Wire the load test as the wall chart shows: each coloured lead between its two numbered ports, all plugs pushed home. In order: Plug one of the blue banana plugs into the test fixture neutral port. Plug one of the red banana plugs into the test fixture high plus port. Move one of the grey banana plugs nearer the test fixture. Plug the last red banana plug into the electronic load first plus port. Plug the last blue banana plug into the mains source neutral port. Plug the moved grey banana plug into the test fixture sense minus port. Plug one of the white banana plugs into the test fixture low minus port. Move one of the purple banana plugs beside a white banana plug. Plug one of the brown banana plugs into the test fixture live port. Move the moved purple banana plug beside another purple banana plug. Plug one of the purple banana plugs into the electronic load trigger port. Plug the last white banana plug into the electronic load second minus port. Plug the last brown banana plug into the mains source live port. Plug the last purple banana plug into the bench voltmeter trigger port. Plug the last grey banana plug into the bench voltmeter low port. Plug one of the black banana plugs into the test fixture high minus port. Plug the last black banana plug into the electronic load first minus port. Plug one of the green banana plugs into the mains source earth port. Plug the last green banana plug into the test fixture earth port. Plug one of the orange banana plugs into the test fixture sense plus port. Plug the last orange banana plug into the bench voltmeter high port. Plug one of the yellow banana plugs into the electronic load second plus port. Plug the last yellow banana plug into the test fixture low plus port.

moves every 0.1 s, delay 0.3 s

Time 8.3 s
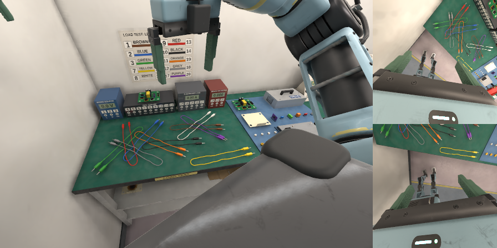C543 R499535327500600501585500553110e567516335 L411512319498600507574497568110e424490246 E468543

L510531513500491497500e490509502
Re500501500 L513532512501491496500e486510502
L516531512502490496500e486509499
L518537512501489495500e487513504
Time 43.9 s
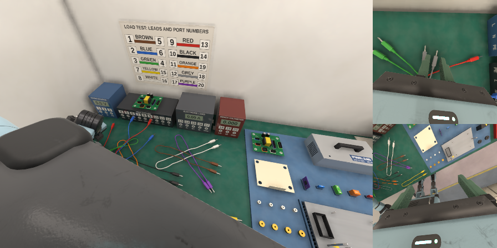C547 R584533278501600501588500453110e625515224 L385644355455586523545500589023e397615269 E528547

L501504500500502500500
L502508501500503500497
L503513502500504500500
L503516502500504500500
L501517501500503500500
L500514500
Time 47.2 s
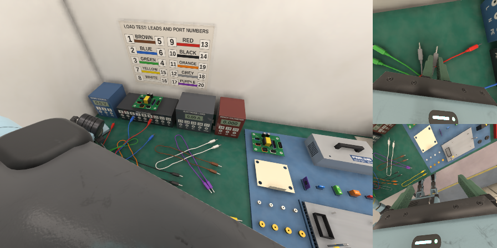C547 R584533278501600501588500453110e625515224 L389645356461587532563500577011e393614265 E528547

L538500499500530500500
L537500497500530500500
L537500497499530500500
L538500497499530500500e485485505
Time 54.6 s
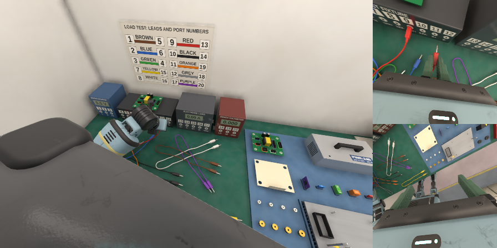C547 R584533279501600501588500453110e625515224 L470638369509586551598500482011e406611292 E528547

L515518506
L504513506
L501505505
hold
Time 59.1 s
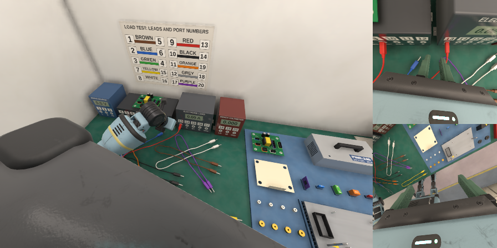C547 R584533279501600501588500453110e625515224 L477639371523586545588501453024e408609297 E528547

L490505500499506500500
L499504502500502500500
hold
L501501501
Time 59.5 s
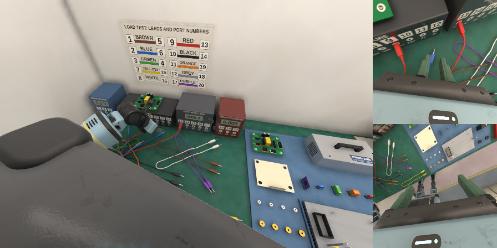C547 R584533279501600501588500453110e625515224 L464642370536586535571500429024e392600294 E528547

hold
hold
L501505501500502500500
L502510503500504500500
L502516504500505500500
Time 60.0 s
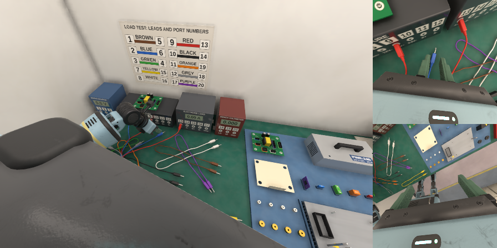C547 R584533279501600501588500453110e625515224 L463643370536586535569500428024e392600294 E528547

L502520503500505500500
L501521502
L500517501
L500511500
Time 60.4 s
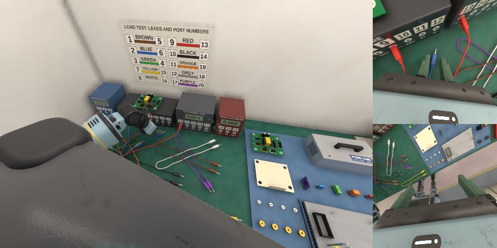C547 R584533279501600501588500453110e625515224 L464647372538586533566500425024e393601295 E528547

L500506499
L500504500
hold
L500504500499500501500
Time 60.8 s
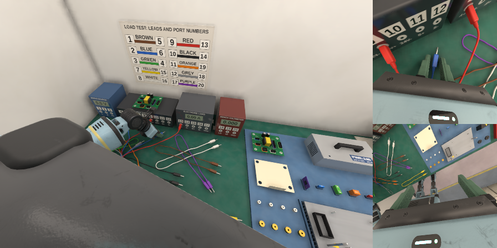C547 R584533279501600501588500453110e625515224 L464654372539586532564500423023e395603294 E528547

L500504500499500501476
hold
hold
hold
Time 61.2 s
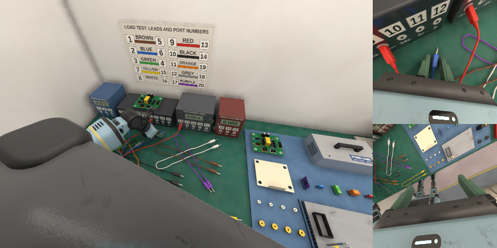C547 R584533279501600501588500453110e625515224 L464654372539586532564500423024e395603295 E528547

hold
hold
L499496501
L497486501501499501500
L489470501501496500500
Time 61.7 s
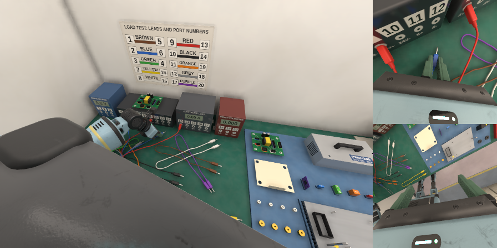C547 R584533279501600501588500453110e625515224 L465654372539586531563499423011e395603295 E528547

L477462500500494500500
L459470499500491500500
L444483500500489499500
L437491502500487499500e468478477
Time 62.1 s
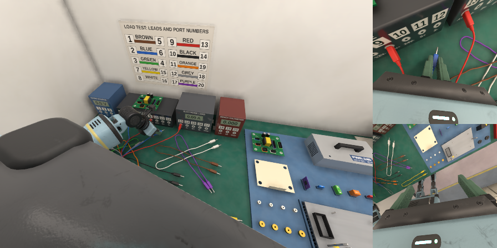C547 R584533278501600501588500453110e625515224 L462648372538586533566500425011e392600294 E528547

L435492505500487500500e475482477
L436495510500487500500
L436496515501487500500
L436501519500486501500
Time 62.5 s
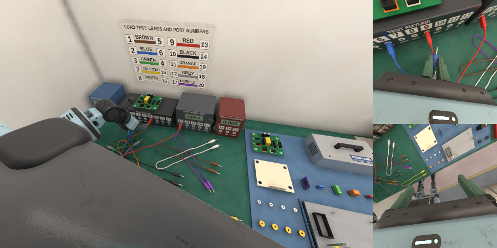C547 R584533278501600501588500453110e625515224 L441638372533586539577500436011e378590288 E528547

L437502523500486501500
L438502525500487500500
L439503525501487500500
L441506526501487500500
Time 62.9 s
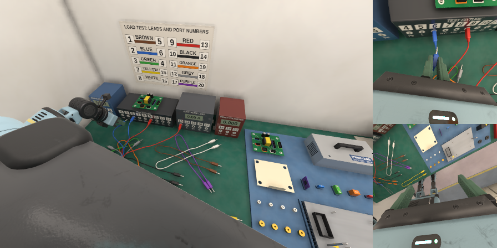C547 R584533279501600501588500453110e625515224 L413637378525586545588500452011e373586282 E528547

L447510525501488501500
L467516519500491501500
L487519513500495501500
L498514508
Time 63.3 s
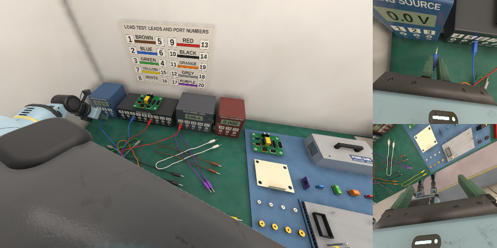C547 R584533279501600501588500453110e625515224 L387639389516586549595499470011e373584286 E528547

L500505505501499500500
hold
hold
hold
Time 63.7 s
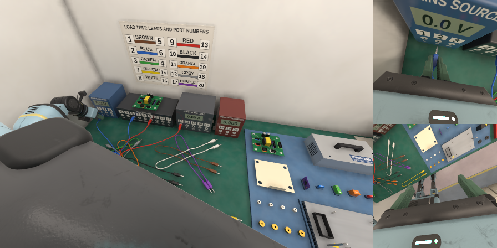C547 R584533279501600501588500453110e625515224 L378645395511586550598500478011e378586292 E528547

L501500504500499501500
L502500508499498501500
L502500509
L502500509
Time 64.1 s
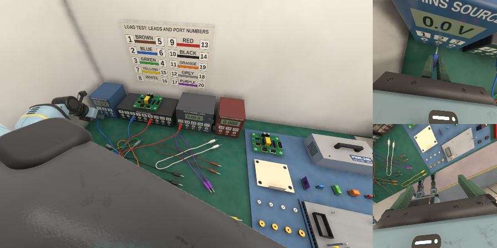C547 R584533279501600501588500453110e625515224 L378646396511585551598500479011e378586292 E528547

L502500509
L501500510501499500500
L500500508
hold
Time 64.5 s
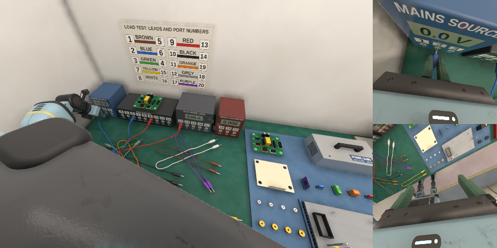C547 R584533279501600501588500453110e625515224 L379646399510586550598500480011e380586296 E528547

hold
hold
L499499505
L500499508
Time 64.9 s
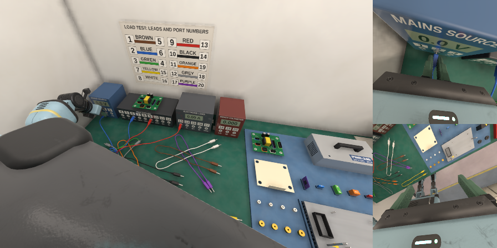C547 R584533279501600501588500453110e625515224 L380646401510586550598500480011e382587298 E528547

L500499511
L500499513
L500500512
hold
L499500506
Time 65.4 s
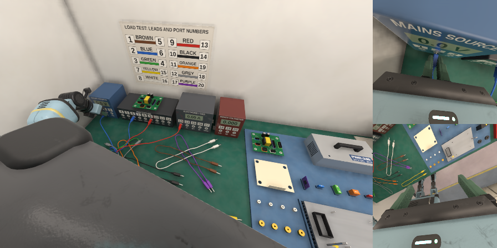C547 R584533279501600501588500453110e625515225 L380646403510587549598500480011e384586301 E528547

L498500503
L498500502
hold
L499499503
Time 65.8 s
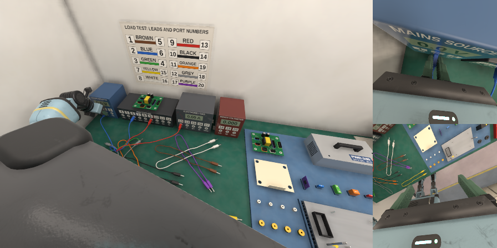C547 R584533279501600501588500453110e625515225 L381646404510587549598500480011e385586302 E528547

hold
L500501500500500500500
hold
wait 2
L499501500500500500513
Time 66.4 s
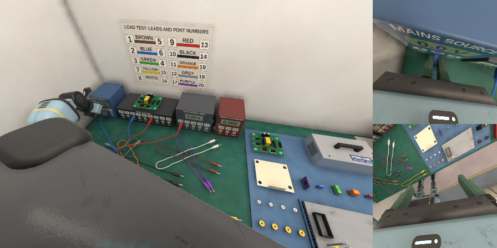C547 R584533279501600501588500453110e625515224 L380646403510586549598500480011e384586300 E528547

hold
L500500501
hold
L500499500
L499493497501500500500
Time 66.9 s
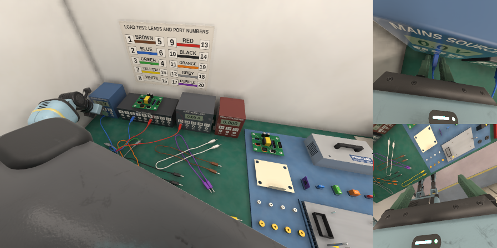C547 R584533279501600501588500453110e625515224 L380646403510586549598500480024e384587300 E528547

L499486493
L508481482501503500500e483497478
L522479470500506500500e478497468
L537487462499508500500e481501465
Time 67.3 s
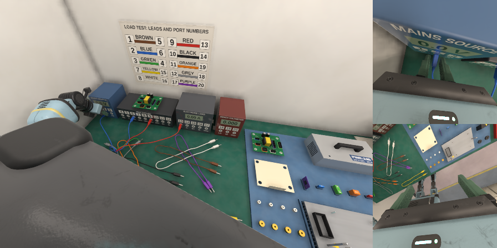C547 R584533279501600501588500453110e625515224 L380644402510586550598500480024e381585298 E528547

L549499460499509500500e488506468
L555507459499510499500
L556508459499511499500
L556507459499511500500
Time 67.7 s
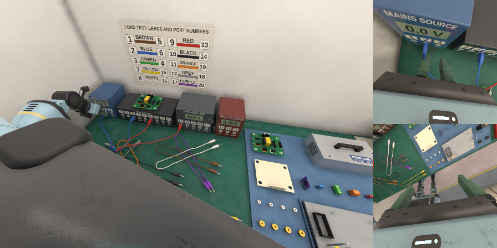C547 R584533279501600501588500453110e625515224 L388637391513586550596501474024e375585288 E528547

L556507459499511500500
L555507459499510500500
L552507461500510500500
L542505468500508499500
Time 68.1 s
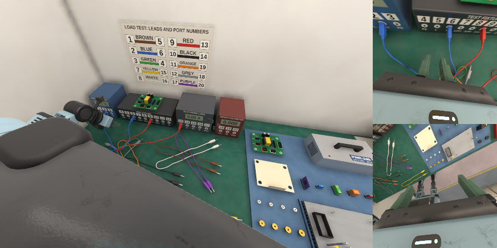C547 R584534279501600501588500453110e625515224 L411640374520586546591501460024e373589277 E528547

L530503478499506499500
L518503489
L508504499
L502503502
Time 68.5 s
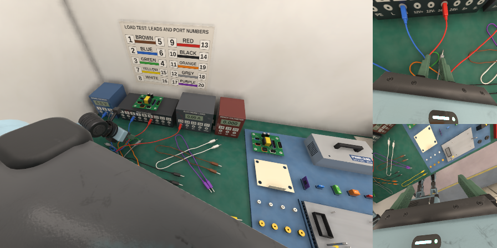C547 R584533279501600501588500453110e625515224 L432642358526586543585501448024e374594271 E528547

hold
L500500500
hold
L500500500500500500497
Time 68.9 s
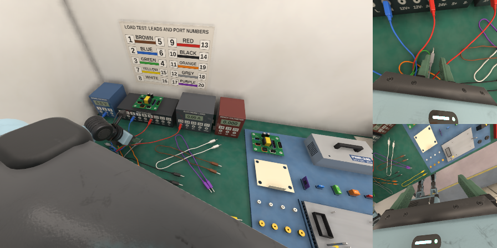C547 R584533279501600501588500453110e625515224 L437643356527587542584500445024e375595272 E528547

L500503502
L500507503
L500513504
L500517504500499500500
L499518503
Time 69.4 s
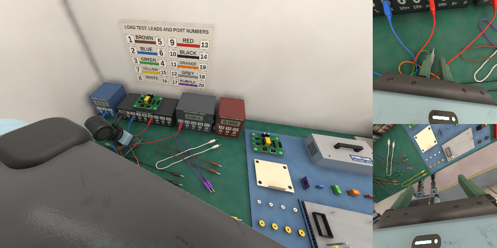C547 R584533279501600501588500453110e625515224 L437644356527587542584500445021e376595272 E528547

L500516501500500500497
L500511501
L500506500
hold
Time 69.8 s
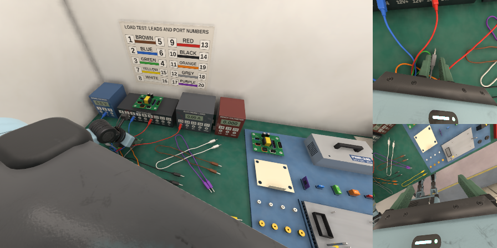C547 R584533279501600501588500453110e625515224 L437651358527587542584500446021e378598272 E528547

hold
L500501500500500500493
hold
hold
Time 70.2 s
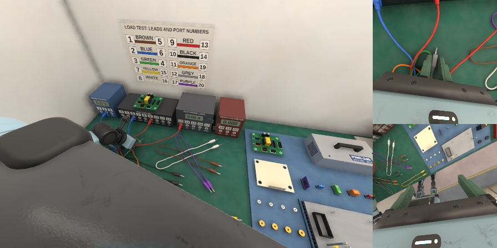C547 R584533279501600501588500453110e625515224 L437653358527587542584500446018e378599272 E528547

L500503499
L500507499500500500494
L500507499500500500494
L500507499499500500495
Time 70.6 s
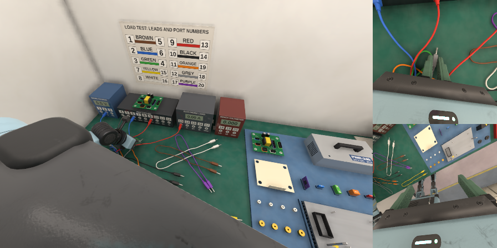C547 R584533279501600501588500453110e625515224 L437653358527587542584500446012e378599272 E528547

hold
hold
hold
hold
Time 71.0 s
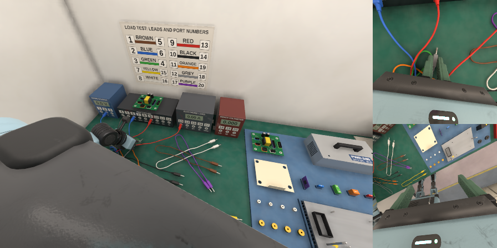C547 R584534279501600501588500453110e625515224 L437654358527586544584501446011e378599272 E528547

hold
L506504502
L511499505498499500500
L514488507
L515476508500499499500
L524470510501494500500
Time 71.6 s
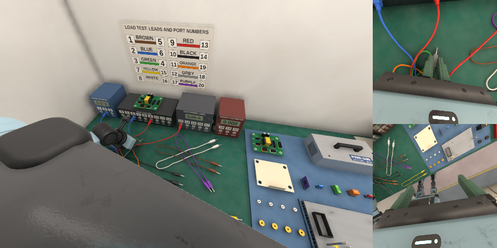C547 R584533279501600501588500453110e625515224 L439653359526587542584501446011e380600273 E528547

L535472513501489499500
L545480518502485499500
L550489520502484499500
L549498521503484499500
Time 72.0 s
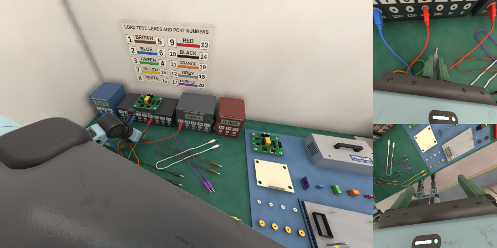C547 R584533279501600501588500453110e625515224 L447644362524586544587500451010e382600278 E528547

L543503520503486499500
L528511515502491500500
L513515510501496500500
L503512507
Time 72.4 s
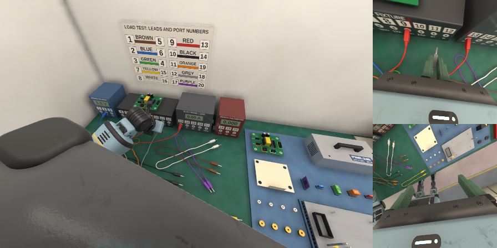C547 R584533279501600501588500453110e625515224 L467640370515585551596500472010e402611289 E528547

L500504505
hold
hold
hold
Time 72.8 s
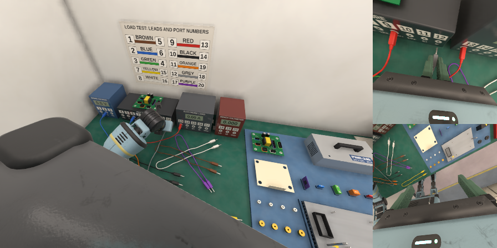C547 R584533279501600501588500453110e625515224 L473645375511584553598500478010e413615292 E528547

hold
L501500503500499500500
L503500506
L503500508499499500500
L502500508
